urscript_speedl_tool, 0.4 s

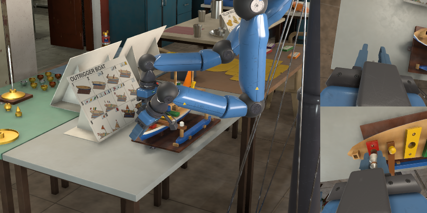R -50 783 2010, 0 100 0, 51 0 86, 21. L -86 758 1760, -50 82 29, 51 0 86, 31. Base. Camera 901, 0 35 94, 100 0 0

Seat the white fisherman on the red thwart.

speedl(in_tool([0.001, -0.001, 0.043, 0.00, 0.00, 0.00]), a=5) # right
rq_move(228) # right
speedl(in_tool([0.000, 0.000, 0.000, 0.00, 0.00, 0.00]), a=5) # left
rq_move(172) # left
set_base([0.000, 0.000, 0.000])
